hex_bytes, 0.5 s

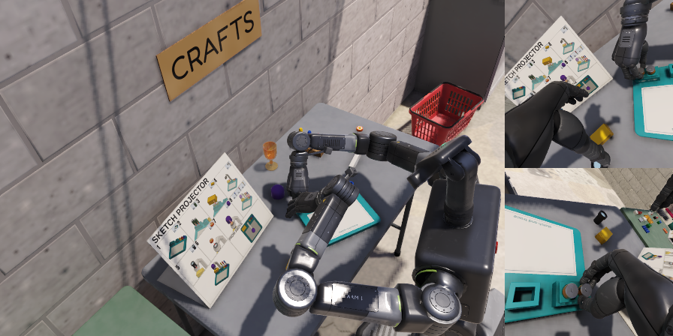R 60 1217 1033, 0 100 -1, -11 -1 -99, 16, tips 14 27 124, 24 57 125, 6 58 125, -10 42 56, -22 41 51. L 71 1081 847, 0 100 0, 82 0 -57, 96, tips 15 12 123, 21 -106 124, 4 -106 125, -13 -107 122, -28 -104 102. Base. Camera 1277, -7 70 71, 99 10 0

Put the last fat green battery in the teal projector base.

7FF808800800800800CF37F074882881487982180984F81F800800800800800800800800800800800800000800800800800800800800800800800800800800800800800800800
